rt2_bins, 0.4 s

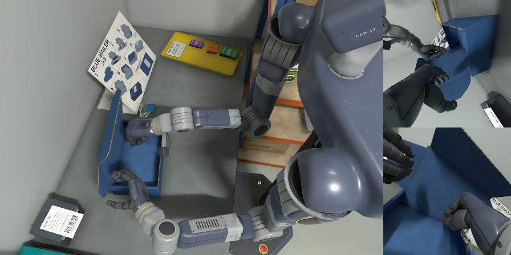R 533 -33 937, 32 0 -95, 95 -6 32, 0, tips 13 41 124, 21 49 125, 4 51 125, -12 51 122, -27 53 109. L 548 154 973, 94 -9 -32, 10 100 0, 59, tips 15 -10 125, 21 -84 125, 4 -84 125, -13 -85 122, -27 -87 109. Base. Camera 302 390 1760, 3 -52 -85, -100 -8 1

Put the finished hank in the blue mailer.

0 121 87 147 136 137 134 136 127 103 129 128 150 129 128 147 129 128 146 129 128 149 128 128 128 128 128 128 128 97 128 128 128 128 128 128 128 128 128 128 128 128 128 128 128 128 128 128
